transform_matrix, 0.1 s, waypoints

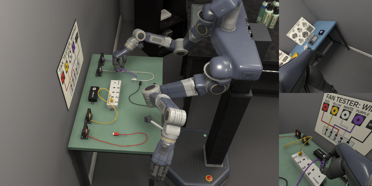R 574 -112 155, 11 42 -90, 88 38 28, 4, tips 15 32 124, 16 59 126, 6 44 65, -10 41 59, -21 40 53. L 327 556 256, 0 0 -100, -37 -93 1, 96, tips 15 12 123, 21 -106 124, 4 -106 125, -13 -107 122, -28 -104 102. Base. Camera 367 1136 1358, 4 -66 -75, -100 -7 0
right matrix: -0.462 0.880 0.108 0.574 0.825 0.382 0.416 -0.112 0.325 0.281 -0.903 0.155; gripper: 0.004; thumb: 0.015 0.032 0.124; index: 0.016 0.059 0.126; middle: 0.006 0.044 0.065; ring: -0.010 0.041 0.059; little: -0.021 0.040 0.053
left matrix: 0.930 -0.368 -0.003 0.327 -0.368 -0.930 -0.005 0.556 -0.001 0.006 -1.000 0.256; gripper: 0.096; thumb: 0.015 0.012 0.123; index: 0.021 -0.106 0.124; middle: 0.004 -0.106 0.125; ring: -0.013 -0.107 0.122; little: -0.028 -0.104 0.102
base: 0.000 0.000 0.000

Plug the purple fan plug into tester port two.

right matrix: -0.359 0.930 0.077 0.580 0.827 0.279 0.489 -0.087 0.433 0.239 -0.869 0.152; gripper: 0.000; thumb: 0.016 0.040 0.122; index: 0.017 0.051 0.124; little: -0.021 0.039 0.054
left matrix: 0.929 -0.370 -0.004 0.326 -0.370 -0.929 -0.003 0.557 -0.002 0.004 -1.000 0.256
base: 0.001 0.000 -0.001
